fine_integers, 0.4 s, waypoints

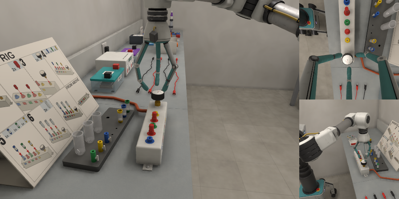R 598 -280 130, 0 1 -100, 89 -45 0, 52, tips 0 -33 199, 28 16 200, -28 16 199. Camera 486 400 393, 17 -89 -41, -98 -19 1
59772,-28028,13016,-26706,-16434,-37,5210,0,-3255,19930,2833,1574,19951,-2792,1640,19908

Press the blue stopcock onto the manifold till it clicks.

64683,-20078,13028,-21954,-22465,21,5191,0,-3305,19926,2841,1594,19945,-2833,1644,19907
